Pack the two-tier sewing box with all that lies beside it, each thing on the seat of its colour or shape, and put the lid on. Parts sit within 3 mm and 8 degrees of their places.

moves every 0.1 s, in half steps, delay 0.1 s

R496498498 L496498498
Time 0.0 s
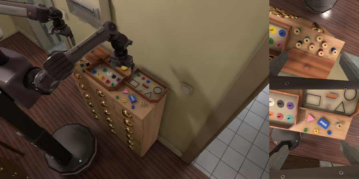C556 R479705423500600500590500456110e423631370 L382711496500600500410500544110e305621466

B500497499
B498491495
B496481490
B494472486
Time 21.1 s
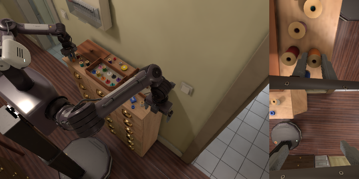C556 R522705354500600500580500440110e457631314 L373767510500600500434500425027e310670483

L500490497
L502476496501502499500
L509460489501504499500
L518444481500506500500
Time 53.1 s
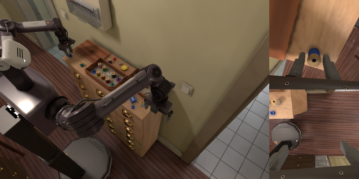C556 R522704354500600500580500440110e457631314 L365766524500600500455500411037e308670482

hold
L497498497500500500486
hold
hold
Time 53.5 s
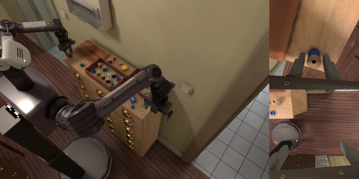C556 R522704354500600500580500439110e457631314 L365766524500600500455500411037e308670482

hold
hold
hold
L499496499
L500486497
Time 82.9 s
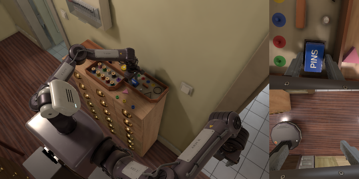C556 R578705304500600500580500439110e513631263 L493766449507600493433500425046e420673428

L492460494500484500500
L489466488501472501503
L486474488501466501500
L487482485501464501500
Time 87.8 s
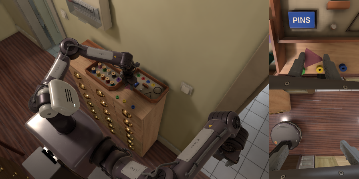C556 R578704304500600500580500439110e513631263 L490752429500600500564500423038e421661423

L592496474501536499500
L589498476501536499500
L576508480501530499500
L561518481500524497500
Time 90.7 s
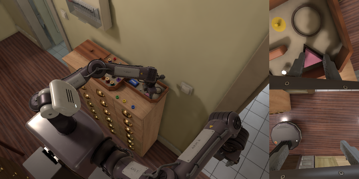C556 R578705304500600500580500439110e513631263 L519766422500600500532500405038e447675404

L493500498
hold
hold
hold
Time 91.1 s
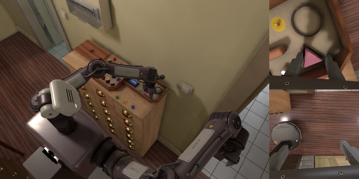C556 R578705304500600500580500439110e513631263 L519767422500600500532500405047e447675404

L496482498
L493464498500500497500
L480448499502498496500
L465442500502494493486
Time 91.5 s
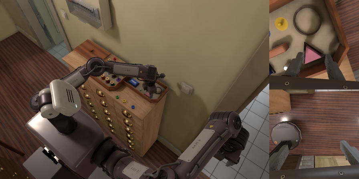C556 R578705304500600500580500439110e513631263 L518760421501600501533500406047e444669407

L441462500505490488500e425476572
L419486500507486483500e400494590
L408500502508482479500
L402504499511480477500
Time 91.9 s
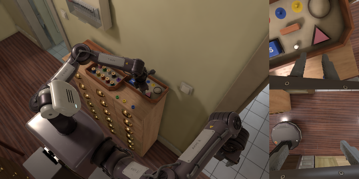C556 R578705304500600500580500439110e513631263 L505755422511599505541500409033e428665421

L398508495513480475500
L396510494513480478500
L397512496514480480500
L398514497514480480500e404510516
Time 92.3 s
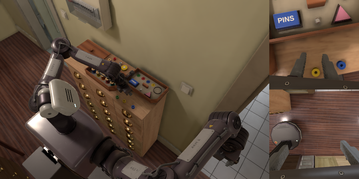C556 R578705304500600500580500439110e513631263 L483757422527594518555500417033e401666433

L411520499514482482500e420512510
L428528500511486488500
L456530499506492492500
L480526499
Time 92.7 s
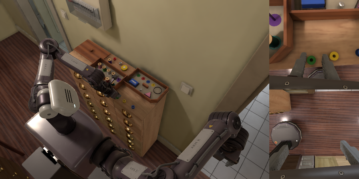C556 R578704304500600500580500439110e513631264 L465762422536588531565500424033e384669436

L492516500
L497506500
hold
hold
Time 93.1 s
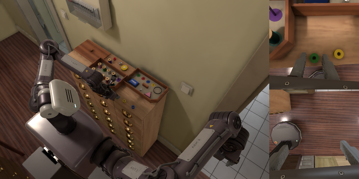C556 R578705304500600500580500439110e513631264 L464765422536588531566500425033e382672436

hold
hold
L500498500
hold
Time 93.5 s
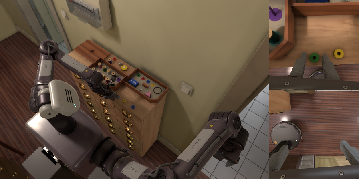C556 R578705304500600500580500439110e513631264 L464765422536588531566500425033e382672436

hold
hold
hold
L497510500
L497520500
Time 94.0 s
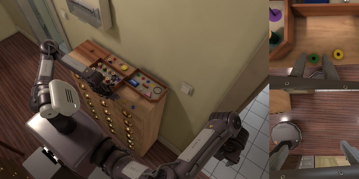C556 R578705304500600500580500439110e513631264 L465765422536588531566500424033e382672436

L497520500
L497516500
hold
hold
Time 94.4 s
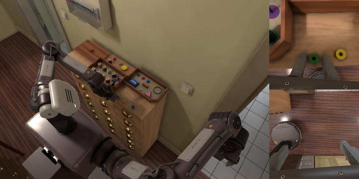C556 R578705304500600500580500439110e513631264 L465770422536588531566500425033e383674437

hold
L497500500501500499485
L497500500
hold
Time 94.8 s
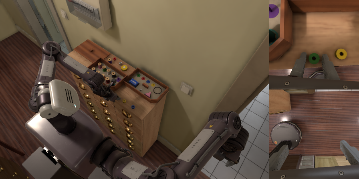C556 R578705304500600500580500439110e513631264 L465770422537588532566500424033e383674437

hold
hold
hold
L499490501500498500500
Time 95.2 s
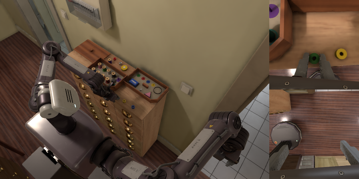C556 R578705304500600500580500439110e513631264 L465770422537588532566500424022e383674437

L500476503
L512462516500496500500
L529452538500490500500e516472494
L545448556500486500500e524472494
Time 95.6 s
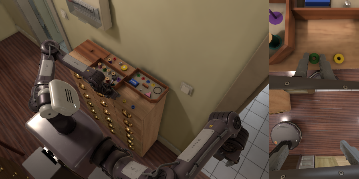C556 R578705304500600500580500439110e513631264 L467764425536588533568500426022e383672436

L552450564500484500500e534476493
L554460569500484500500e544482492
L558472574500482500500
L560484575501482499500
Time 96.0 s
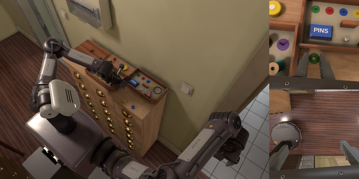C556 R578705304500600500580500439110e513631264 L479754440531588537576500435022e390666435

L560488578501482499500
L557494575501482499500
L552506567501482499500
L546522558501486499500
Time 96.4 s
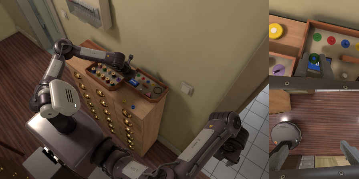C556 R578705304500600500580500439110e513631263 L495753458525588541586500448022e407669432

L541540552500488500500e563530484
L528544540501490499500
L514534522501494499500
L502520509
